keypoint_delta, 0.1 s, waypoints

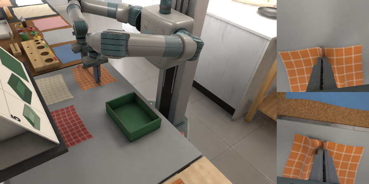R -303 752 1155, 0 100 0, 84 0 55, 3. L -206 753 1007, 0 100 0, -84 0 -55, 3. Base. Camera 1549, 3 64 77, 100 -4 0

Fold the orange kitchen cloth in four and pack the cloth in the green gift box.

R501473500496500498503500503 L500472500497501498505501503 B500500500
